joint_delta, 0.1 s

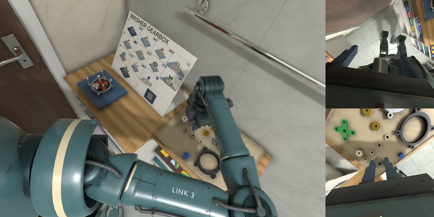R joints 100 109 -97 117 -93 93 -97, 268 -511 118, 1 -1 -100, -97 -25 0, 24. L joints 166 54 -110 110 -33 115 -119, 241 243 453, 0 0 -100, 0 -100 0, 110. Torso joints 374. Base. Camera -56 -344 679, 57 -7 -82, -2 -100 8

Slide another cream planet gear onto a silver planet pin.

R512427490534516500592489 L500498501495501503499500 T498 B500500500
